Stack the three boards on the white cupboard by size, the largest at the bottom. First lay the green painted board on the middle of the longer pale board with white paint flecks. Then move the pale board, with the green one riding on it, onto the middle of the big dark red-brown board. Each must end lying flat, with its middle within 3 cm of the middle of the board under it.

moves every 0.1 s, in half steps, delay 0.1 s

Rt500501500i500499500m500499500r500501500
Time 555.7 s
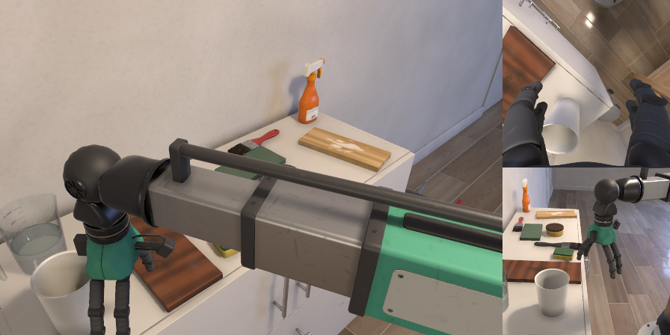C534 R451637357501600500496500400126t518426647i518574647m482574647r482426647e474575347

R503500511500504500500t500504501i500494502m500494502r500506502
R507500527500512500500t500515505i500477506m500477506r500523506
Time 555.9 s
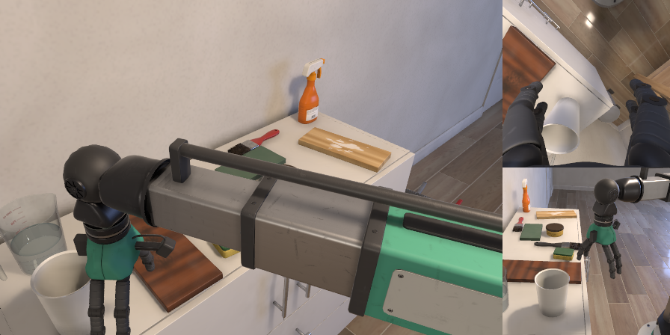C534 R452637357501600500496500400126t518427647i518573647m482573647r482427647e474575347

R515500550500524500500t500506502i500490503m500490503r500510503
R521500575500534500500t500514502i500478503m500478503r500522503
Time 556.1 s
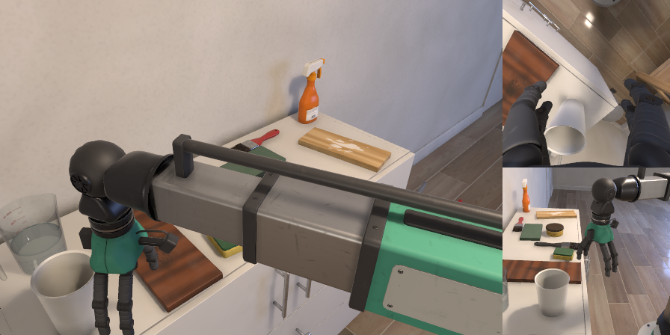C534 R453637361501600500489500401110t518435650i518561651m482561651r482439651e475575350

R526500594500542500500t500497499i500504499m500504499r500496499
R530500608500548500500t500507500i500490500m500490500r500510500
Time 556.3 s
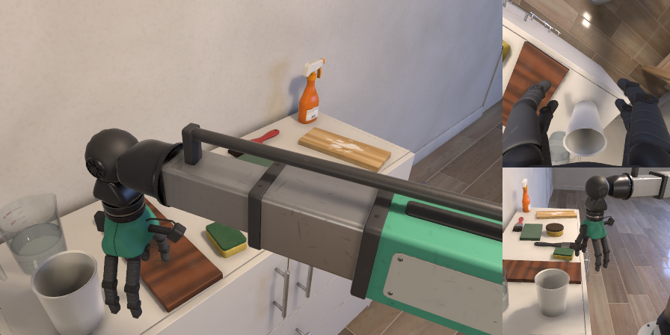C534 R456637373500600500471500404096t518441650i518553652m482553652r482447652e478575361

R532500611500550500500t500488496i500518495m500518495r500482495
R531500613500552500500
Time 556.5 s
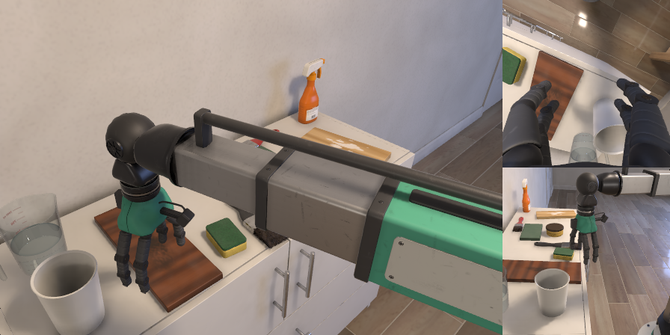C534 R459637382500600499457500410097t518440650i518553651m482553651r482447651e479575367

R531500613503552499500t500490497
R531500613503550499500
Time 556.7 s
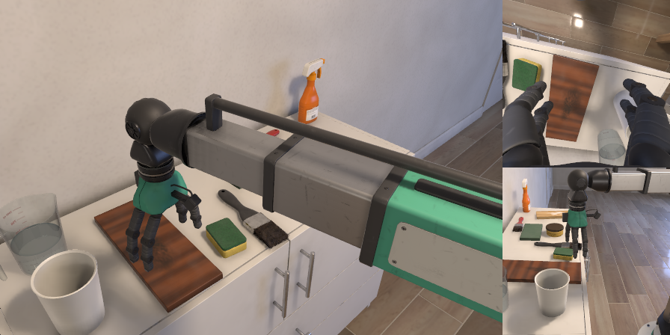C534 R462637395500600499440499420121t518430647i518567648m482567648r482433648e482575378

R532500611500550500500
R532500611500552500500
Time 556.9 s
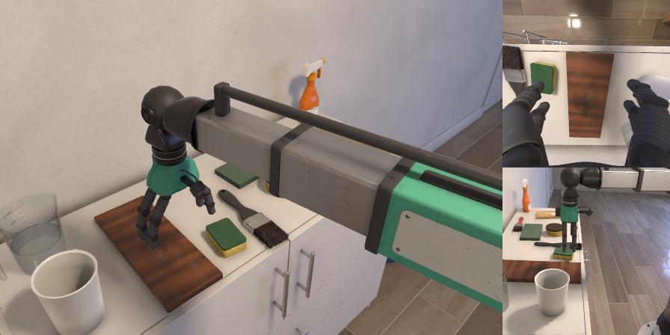C534 R466637407500600500426500433125t518429647i518570647m482570647r482430647e485575389

R531500613501552498500
R531500613501550498500
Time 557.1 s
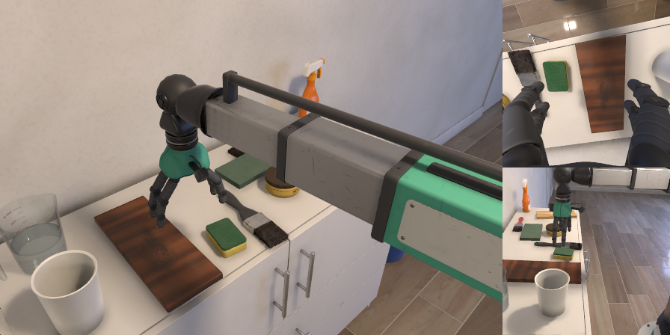C534 R469637419500600499414500449126t518429646i518570647m482570647r482430647e487575400

R531500613503550499500
R532500611502550501500
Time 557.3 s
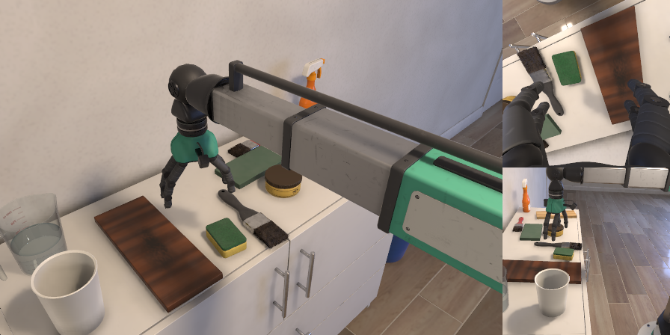C534 R473637432501600499406500467126t518429646i518570647m482570647r482430647e489575412

R532500611500550500500
R531500613500550500500
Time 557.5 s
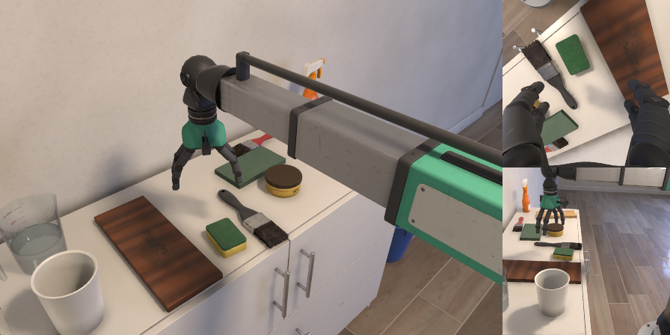C534 R476637444500600500401500486126t518429646i518570647m482570647r482430647e492575423

R531500613503552499500
R533500614503552499500
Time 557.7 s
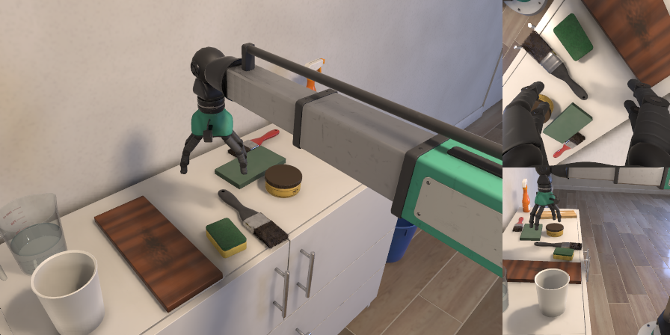C534 R481637460500600500401500510126t518429646i518570647m482570647r482430647e496575440

R534500612500550500500
R532500611500550500500
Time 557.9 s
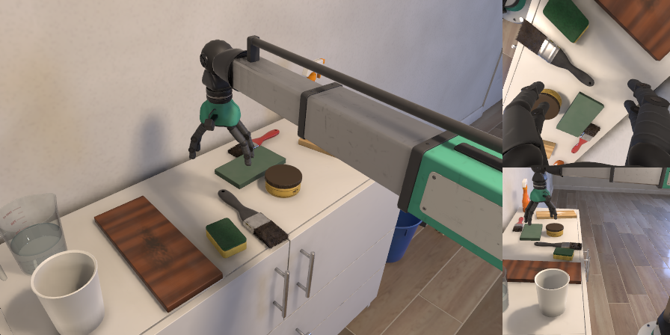C534 R484637470500600500403500525126t518429646i518570647m482570647r482430647e497575446

R530500608500548500500
R528500602500546500500
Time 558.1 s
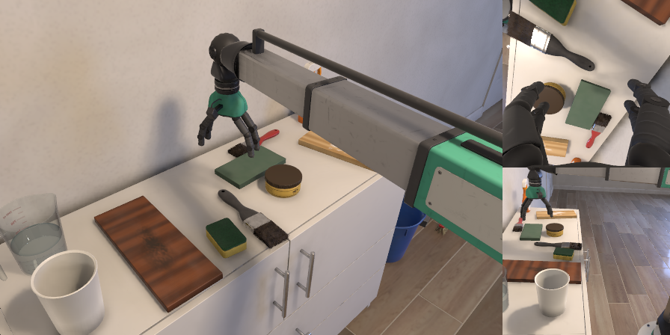C534 R487637482500600500410500543126t518429646i518570647m482570647r482430647e500575458

R525500591503540499500
R519500574503534499500
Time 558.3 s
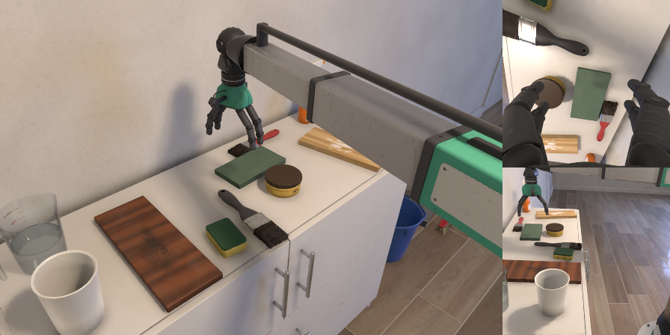C534 R490637493500600499418501558126t518429646i518570647m482570647r482430647e503575469

R515500553500524500500
R510500534500516500500
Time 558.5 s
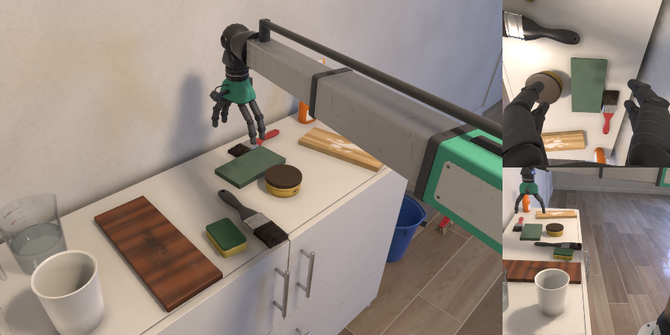C534 R493637501500600500427501568126t518429646i518570647m482570647r482430647e505575480

R506500517
hold
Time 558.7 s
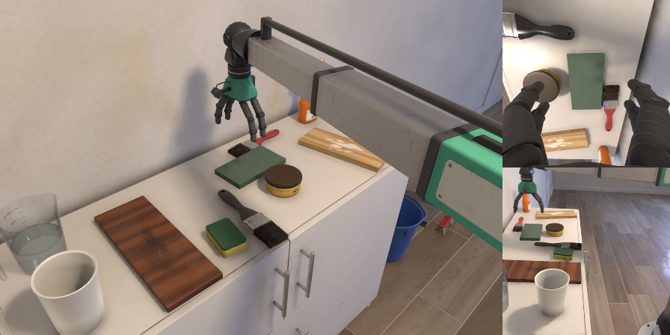C534 R493637503500600500429500571126t518429646i518570647m482570647r482430647e505575481

R502500501500500500500
R500500500
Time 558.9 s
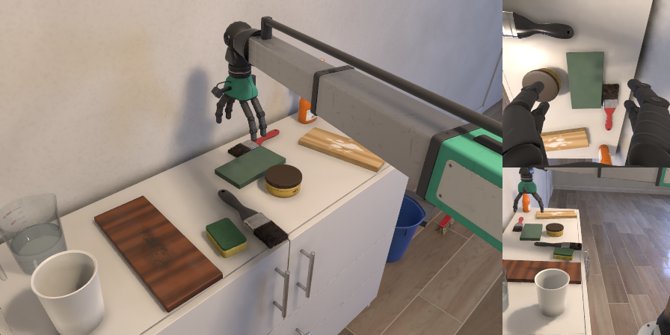C534 R493637504500600500429500571126t518429646i518570647m482570647r482430647e505575482

hold
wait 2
R500508500e499508497
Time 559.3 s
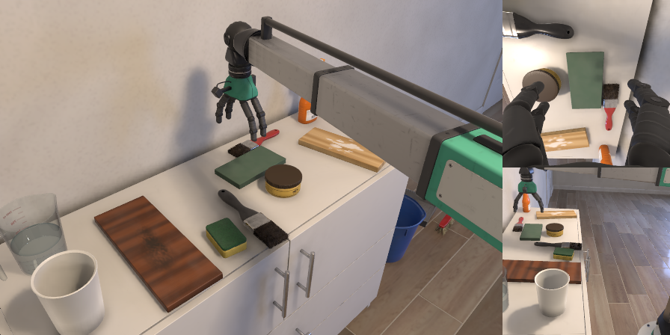C534 R493637504500600500429500571126t518429646i518570647m482570647r482430647e505575482

R500522500e499522497
R500538500e501536498
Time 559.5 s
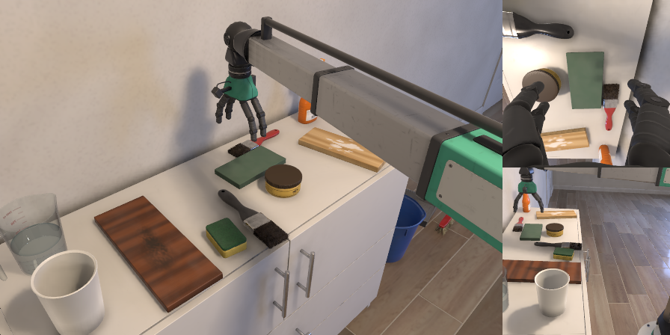C534 R493638504501600500429500571126t518429646i518570647m482570647r482430647e505577482

R500550500e500542500
R500558500e500544500
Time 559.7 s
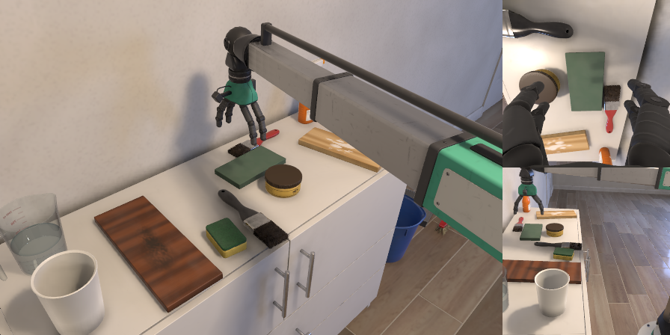C534 R493641504501600500429500571126t518429646i518570647m482570647r482430647e505580482

R500558500e500544500
R500556500e500542500
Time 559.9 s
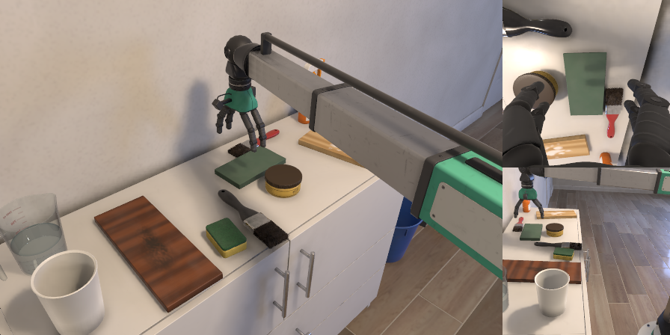C534 R493646504500600500429500571126t518429646i518570647m482570647r482430647e505585482

R500556500e500544500
R500556500e500544500
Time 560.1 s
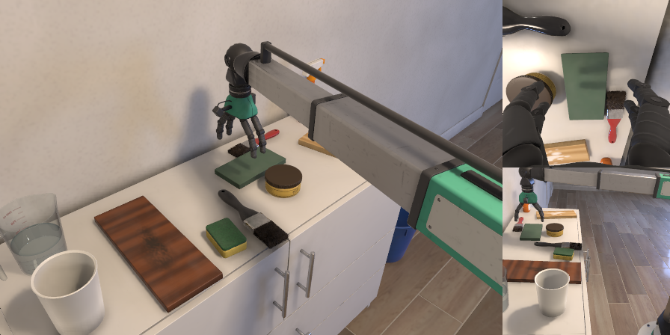C534 R493651504500600500429500571126t518429646i518570647m482570647r482430647e505590482

R500556500e500544500
R500556500e500544500
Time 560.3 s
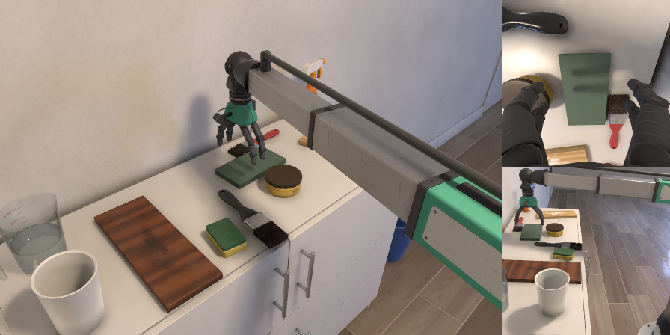C534 R493657504500600500429500571126t518429646i518570647m482570647r482430647e505597482

R500550500e500542500
R500540500e500540500
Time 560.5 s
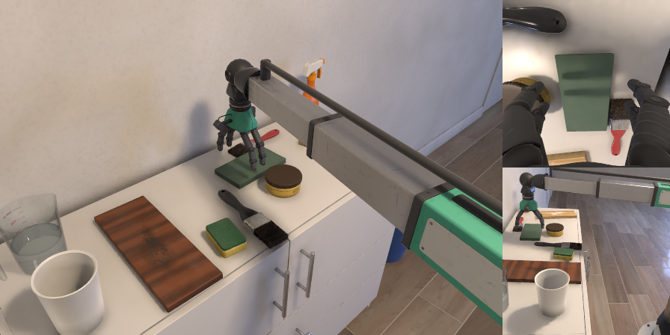C534 R493661504500600500429500571126t518429646i518570647m482570647r482430647e505600482

R500522500e500522500
hold
